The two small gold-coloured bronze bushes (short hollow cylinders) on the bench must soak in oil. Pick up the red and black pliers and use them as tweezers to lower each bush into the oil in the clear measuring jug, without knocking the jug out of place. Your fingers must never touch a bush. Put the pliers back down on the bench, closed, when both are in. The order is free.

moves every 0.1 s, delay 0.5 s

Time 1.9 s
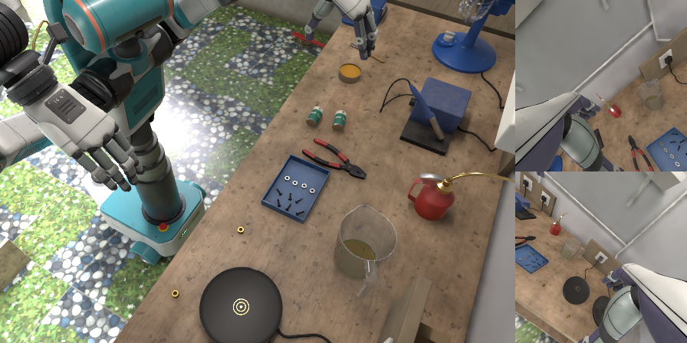C555 R444628346500600500587500451093t515490622i521603619m504605623r487605619l472601598e374645358 L540625412500600500413500549093t515510622i521397619m504395623r487394619l472398598e486630477

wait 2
Le504499504
hold
Re496498499 L500500501e508496510
Re495497498 Le511494513
R500500501e494496498 L500500501e511493513
Re493496498 Le510494512
Re492495498 Le510493512
Re492494497 Le510491512
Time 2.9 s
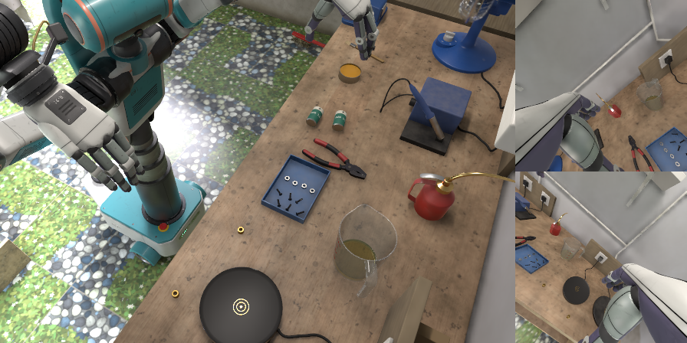C555 R444628346500600500587500451093t515490622i521603619m504605623r487605619l472601598e373645358 L540625412500600500413500549093t515510622i521397619m504395623r487394619l472398598e488629479

Re491494497 Le510490512
Re490493498 Le509490512
R499501500e490493498 L500501500e509490511
Re491493498 Le508489511
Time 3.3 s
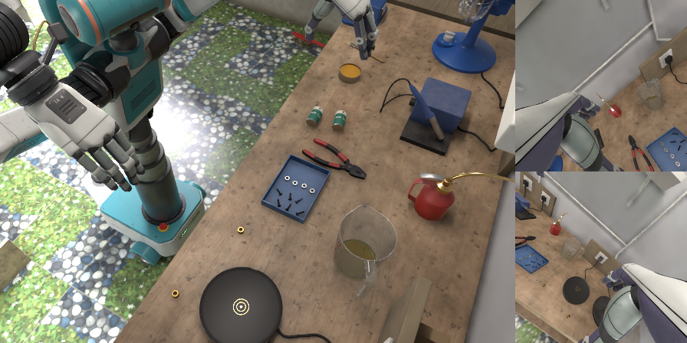C555 R444628346500600500587500452093t515490622i521603619m504605623r487605619l472601598e370643357 L540625412500600500413500548093t515510622i521397619m504395623r487394619l472398598e492626485

Re491492498 Le507489510
Re491491499 Le507489509
Re491491499 Le507489509
Re491491499 Le506489508
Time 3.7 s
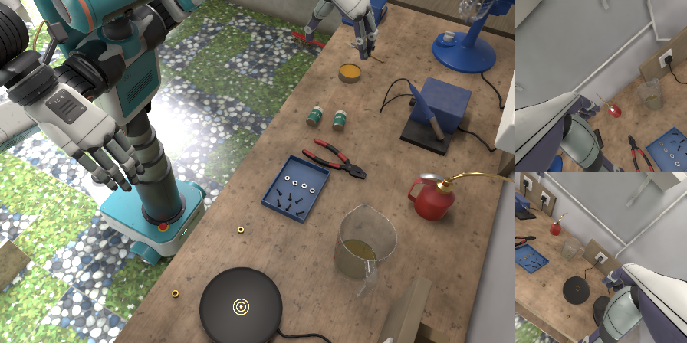C555 R444628346500600500587500452093t515490622i521603619m504605623r487605619l472601598e366639356 L540625412500600500413500548093t515510622i521397619m504395623r487394619l472398598e496621490

Re492491500 Le505489508
Re492491500 Le505489507
Re492491500 Le505489507
Re492491500 Le504488507
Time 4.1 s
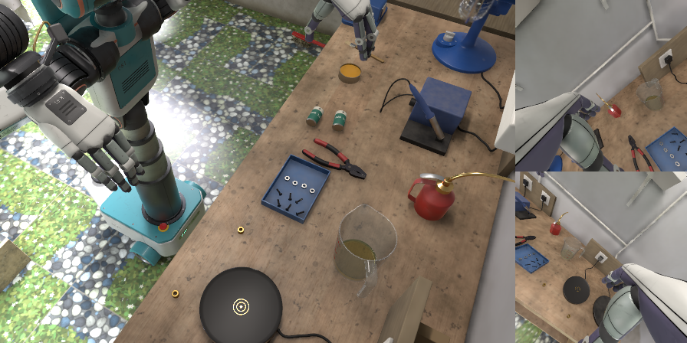C555 R444628346500600500587500451093t515490622i521603619m504605623r487605619l472601598e362636355 L540625412500600500413500548093t515510622i521397619m504395623r487394619l472398598e499616494

Re493491500 L499499501e504489506
R500499500e493491500 Le504489506
Re493490500 L500499500e504489505
R499499501e493490501 Le503489505
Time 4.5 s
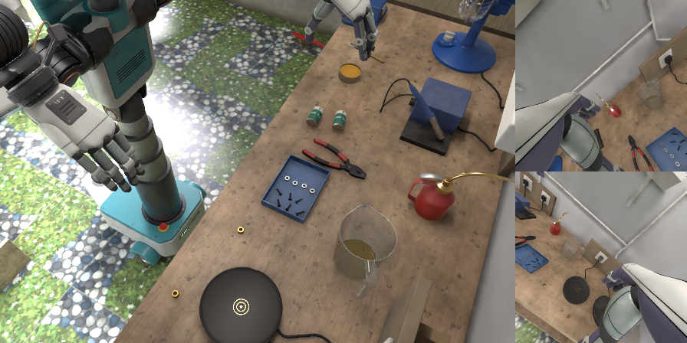C555 R444628346500600500587500451093t515490622i521603619m504605623r487605619l472601598e358632355 L540625412500600500413500549093t515510622i521397619m504395623r487394619l472398598e502611498

Re494492501 Le503491504
Re495495501 Le502493503
R498498501e497496500 Le501494503
R502499500e499496500 L501499501e501496502
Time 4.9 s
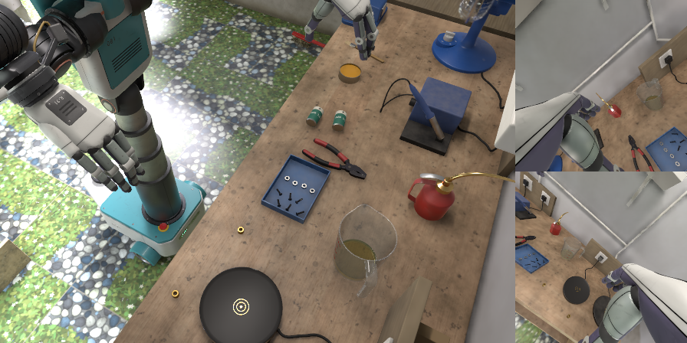C555 R444628346500600500587500451093t515490622i521603619m504605623r487605619l472601598e356629355 L540625412500600500413500548093t515510622i521397619m504395623r487394619l472398598e503607500

R504499500e500496500 Le501497501
Re500497500 L500498501
hold
L498498501
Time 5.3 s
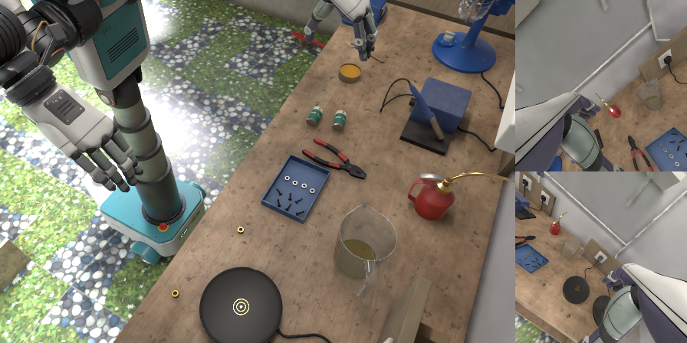C555 R443628346500600500587500451093t515490622i521603619m504605623r487605619l472601598e352625356 L539625411500600500413500549093t515510622i521397619m504395623r487394619l472398598e504603502

L499500498
hold
hold
L499498501
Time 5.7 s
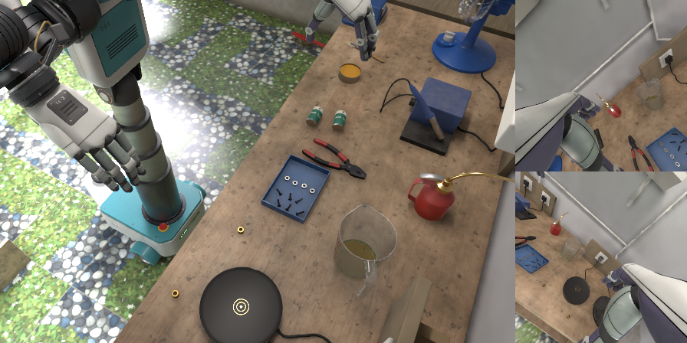C555 R444628346500600500588500452093t515490622i521603619m504605623r487605619l472601598e353624356 L540625412500600500412500548093t515510622i521397619m504395623r487394619l472398598e505602502

R500499501 Li498500500m500513501r500505502l500501500
Li496500500m500537495r500526502l501514506
Li495500500m501559477r501558488l504542504
Lm502553467r503565465l508560486
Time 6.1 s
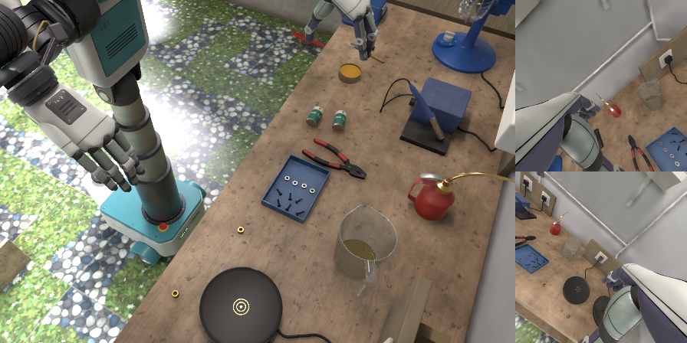C555 R444628346500600500587500451093t515490622i521603619m504605623r487605619l472601598e352624356 L540625412500600500413500549093t515510622i521397619m504395623r487394619l472398598e504602502

Lm502532469r504547458l509553469
Li499500500r503519472l507529469
Lm501504493r501504486l504510481
Lm500502497r500501495
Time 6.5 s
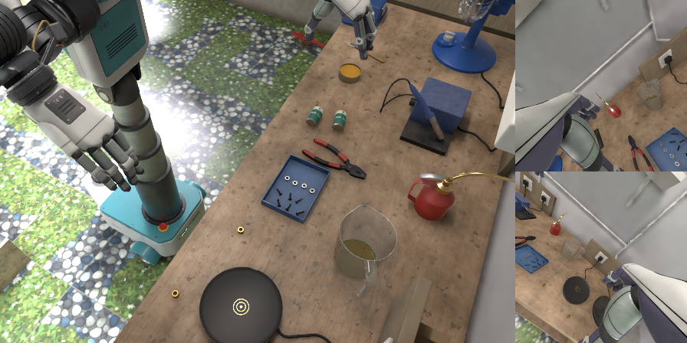C555 R444628346500600500587500451093t515490622i521603619m504605623r487605619l472601598e352624356 L540625411500600500413500549087t515510622i519397619m504419622r487410623l472406602e504602502

L501502501500502499500t500497500i500503501r500501495l501501497
L502509500500506498500t500493500i500506502r500501497
L504517500501510497500t500490500i499508502
L507524500501513496500t500489500i500510502r500500499
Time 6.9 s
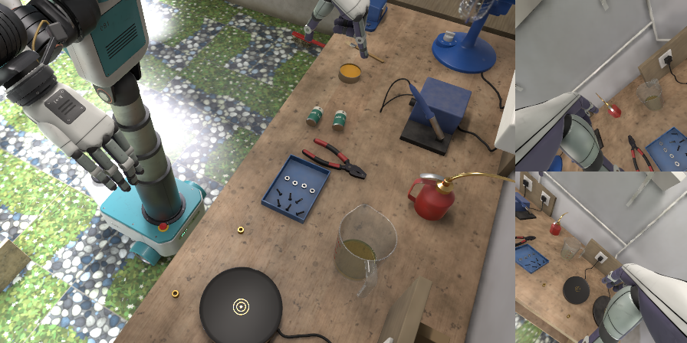C555 R444628346500600500587500451093t515490622i521603619m504605623r487605619l472601598e352624356 L540625412500600500413500549065t515510622i516397619m506462589r491468583l481466576e504602502

L507528500501515495500t500490497i500510498
L507529501501517495500t500489490i500509495
L507528500501517495500t500490487i500509489
L507528500500517495500t501491488i501509486e507516513
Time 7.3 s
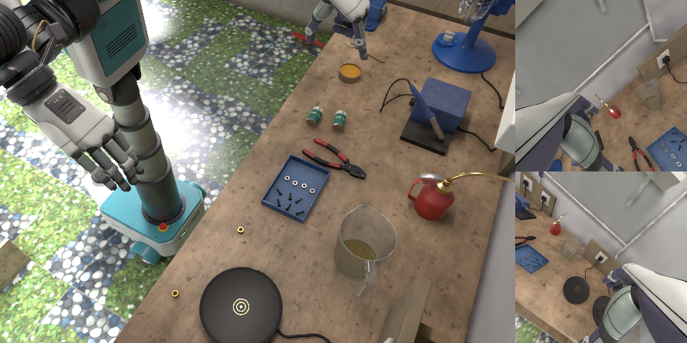C555 R444628346500600500587500451093t515490622i521603619m504605623r487605619l472601598e352624356 L541628411502600500416502554058t515505622i516401620m506464587r491469579l482468571e506605504

L507529500500516494500i500505492e506516514
L507529501501516494500t501494496i501504494
L507529501501517495500t500497499i500503499
L507529500501517495500t500489498i502512497m500501497r500501496l501500498
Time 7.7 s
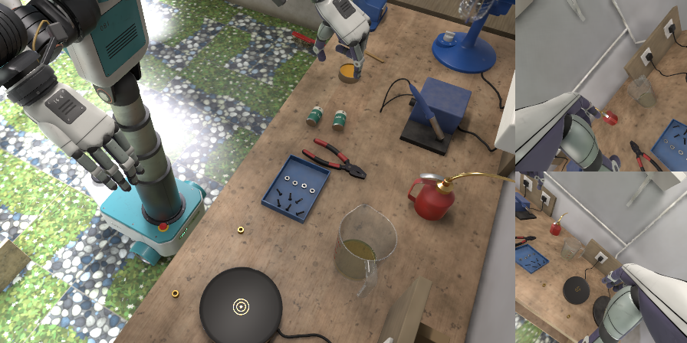C555 R444628346500600500587500451093t515490622i521603619m504605623r487605619l472601598e352624356 L544639411509600501429505570040t515493619i515412619m506464587r491469579l482468571e510611508

L508529500501516495500t500499499i500501499m500499500r500500499l501500500
L508529500501516495500t500493498i501507497m500500499r500500498l501500499
L507529501501517495500t500504500i499495500m500499502r500500501l500500502
L507528501500517495500
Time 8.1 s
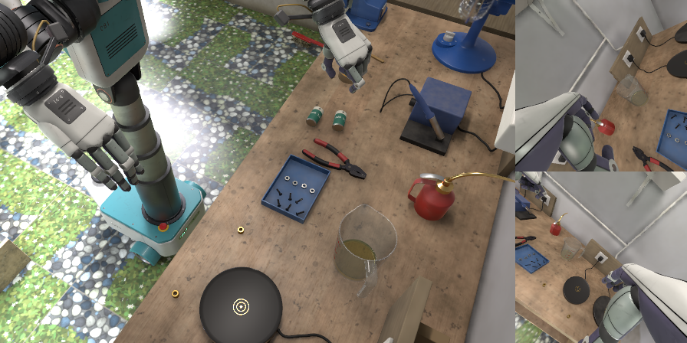C555 R444628346500600500587500451093t515490622i521603619m504605623r487605619l472601598e352624356 L548653411518598499453510588025t517483607i516421607m506464587r491469579l482468571e513621514

L507528500500517494500
L508529500501517494500e500517501
L508529501501516495500
L507529501501516495500
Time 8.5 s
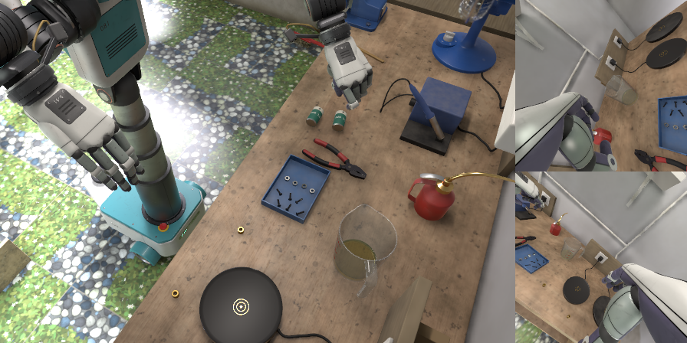C555 R444628346500600500587500451093t515490622i521603619m504605623r487605619l472601598e352624356 L552667411525597495478511597016t516477605i517427605m506464586r491469577l482468569e515631516

L507529501501517494500
L508528500501517494500
L508529500501517494500
L507529501501517494500
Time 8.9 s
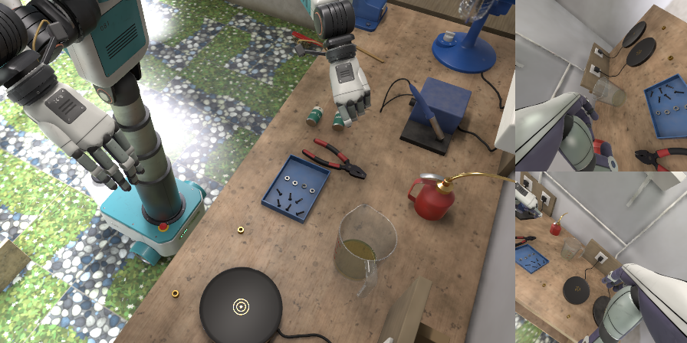C555 R444628346500600500587500451093t515490622i521603619m504605623r487605619l472601598e352624356 L555678411530595489501511599023t516481606i516423605m506464587r491469578l481468571e515637516

L507529501501517494500
L508529501501517494500
L507526501501515495500
L506520500501512496500
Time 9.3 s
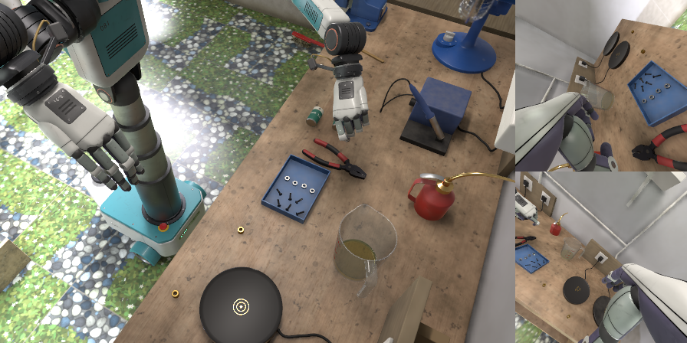C555 R444628346500600500587500451093t515490622i521603619m504605623r487605619l472601598e352624356 L559691411534592483527508596023t516481606i516423605m506464587r491469578l481468571e515647514

L504514500501508497500
L501505500500504498500
hold
L500499501
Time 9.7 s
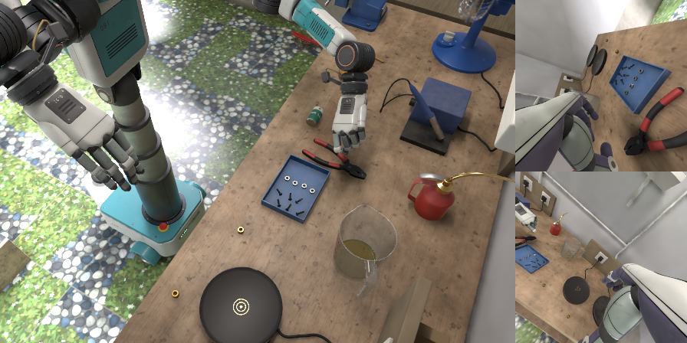C555 R444628346500600500587500451093t515490622i521603619m504605623r487605619l472601598e352624356 L562706411536589474554503584023t516481606i516423605m506464587r491469578l481468571e512658505

hold
R500500500
hold
R500499500
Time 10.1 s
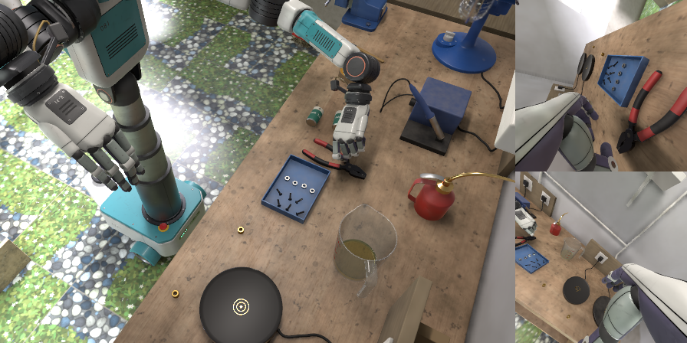C555 R444628346500600500587500451093t515490622i521603619m504605623r487605619l472601598e353624356 L564711411537588470562501578023t516481606i516423605m506464587r491469578l481468571e510659501

L500499501
hold
hold
hold
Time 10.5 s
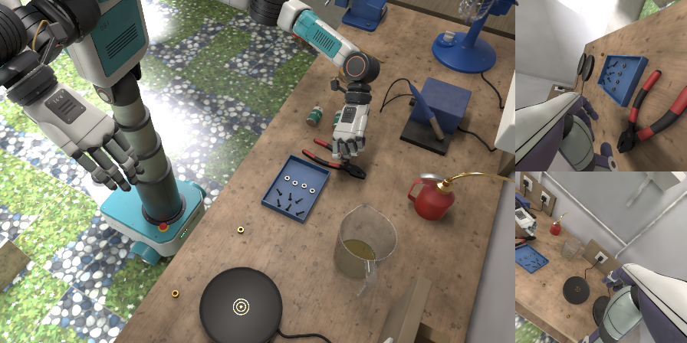C555 R444628346500600500587500451093t515490622i521603619m504605623r487605619l472601598e352624356 L564711411537588470562500578023t516481606i516423605m506464587r491469578l481468571e510659501

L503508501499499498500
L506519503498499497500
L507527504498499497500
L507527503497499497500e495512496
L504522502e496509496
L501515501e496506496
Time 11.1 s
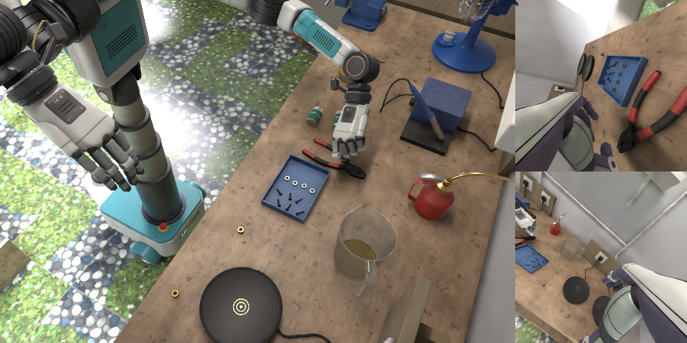C555 R444628346500600500587500451093t515490622i521603619m504605623r487605619l472601598e352624356 L564712411538587470562500579023t516481606i516423605m506464587r491469578l481468571e510660501

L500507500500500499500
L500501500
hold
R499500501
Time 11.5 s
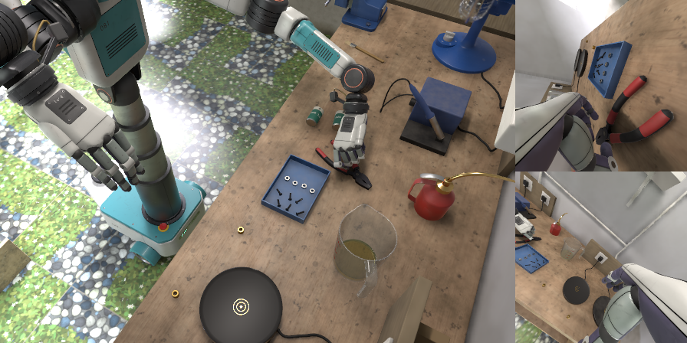C555 R444628346500600500587500451093t515490622i521603619m504605623r487605619l472601598e352624356 L567723412542585468561500579023t516481606i516423605m506464587r491469578l481468571e508665499

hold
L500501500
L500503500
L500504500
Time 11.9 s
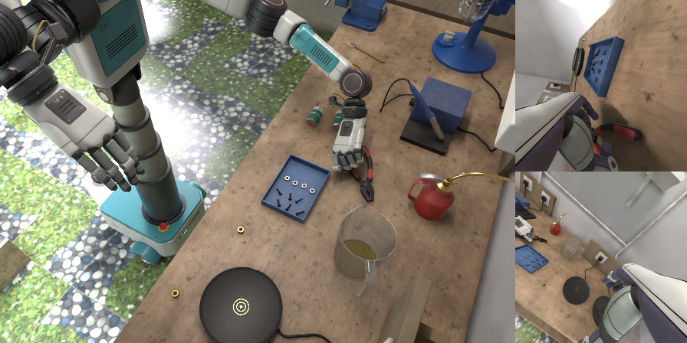C555 R444628346500600500587500451093t515490622i521603619m504605623r487605619l472601598e353624356 L567725412542585468561500579023t516481606i516423605m506464587r491469578l481468571e508666499

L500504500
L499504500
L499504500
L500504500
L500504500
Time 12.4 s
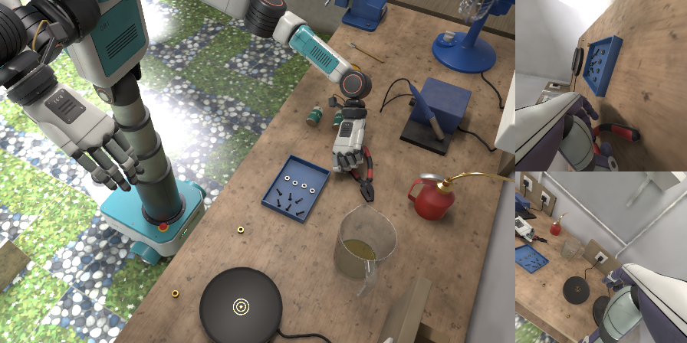C555 R444628346500600500587500451093t515490622i521603619m504605623r487605619l472601598e352624356 L568726412542585468561500579023t516481606i516423605m506464587r491469578l481468571e507667498

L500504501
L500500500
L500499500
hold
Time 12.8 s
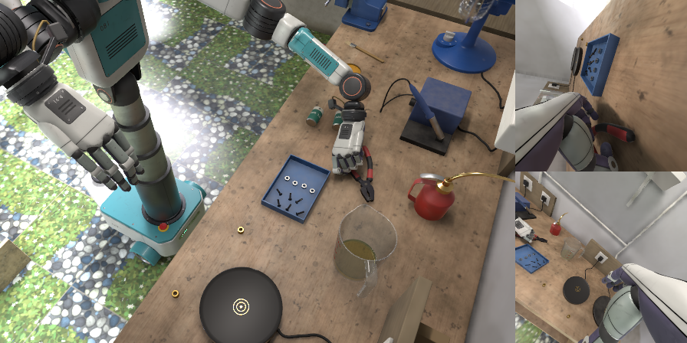C555 R444628346500600500587500451093t515490622i521603619m504605623r487605619l472601598e352624356 L568728412542585468561500579023t516481606i516423605m506464587r491469578l481468571e507668497

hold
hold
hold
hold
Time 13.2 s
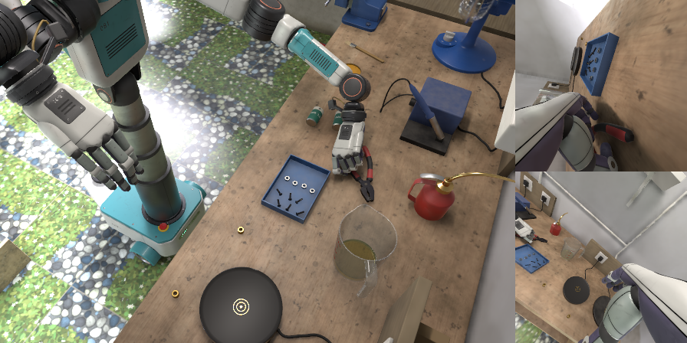C555 R444628346500600500587500451093t515490622i521603619m504605623r487605619l472601598e352624356 L568728412542585468561500579023t516481606i516422605m506464587r491469578l481468571e507668496

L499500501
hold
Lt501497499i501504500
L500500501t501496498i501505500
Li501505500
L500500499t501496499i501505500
